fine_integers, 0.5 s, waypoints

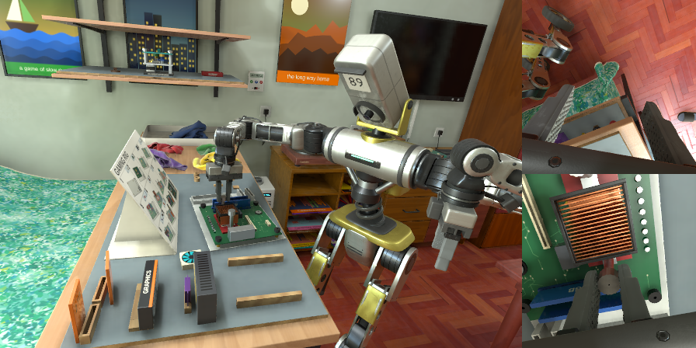R 386 -321 107, 0 0 -100, 94 -35 0, 20. L 290 300 208, 0 0 -100, 92 38 0, 71. Base. Camera 937 411 558, -65 -66 -36, -73 68 8
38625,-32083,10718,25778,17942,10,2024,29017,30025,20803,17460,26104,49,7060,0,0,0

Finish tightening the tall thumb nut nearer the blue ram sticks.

38619,-32087,10718,27102,15868,8,3509,29014,30024,20806,17460,26103,50,7060,-2,0,-4
